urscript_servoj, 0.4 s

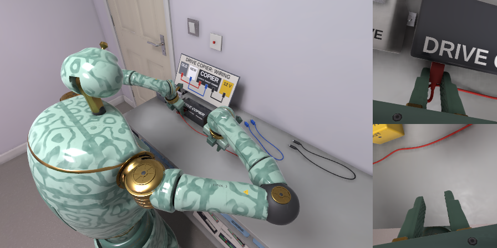R joints 107 61 -89 132 116 -91 99, 437 -193 139, 19 22 -96, 0 -97 -23, 30. L joints 93 40 -90 109 90 -95 101, 555 159 47, 35 0 -94, 0 -100 0, 17. Torso joints 232. Base. Camera -1 -527 779, 48 55 -68, 72 -69 -5
servoj([1.8730, 1.0664, -1.5506, 2.2972, 2.0254, -1.5946, 1.7346]) # right
rq_move(186) # right
servoj([1.6257, 0.6936, -1.5778, 1.9005, 1.5692, -1.6543, 1.7596]) # left
rq_move(216) # left
set_torso([0.232])
set_base([0.000, 0.000, 0.0000])

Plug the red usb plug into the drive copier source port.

servoj([1.6262, 0.6955, -1.5766, 1.8992, 1.5733, -1.6536, 1.7540]) # left
rq_move(186) # left
